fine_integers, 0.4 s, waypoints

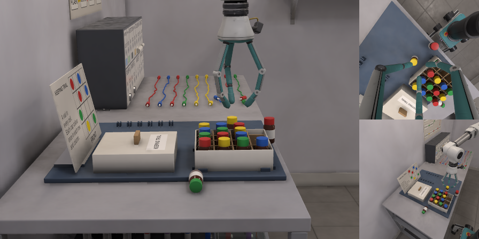R 414 -120 117, 0 1 -100, -31 95 1, 43, tips 0 -28 200, 24 14 200, -24 14 199. Base. Camera 423 1151 403, 10 -96 -25, -100 -9 -2
41405,-11997,11743,-4948,31023,122,4290,0,-2785,19981,2414,1396,19982,-2412,1382,19917,0,0,0

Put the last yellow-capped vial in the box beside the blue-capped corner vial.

42012,-13837,10319,-5054,31005,13,4263,0,-2778,19984,2400,1401,19989,-2419,1391,19911,2,-4,-1
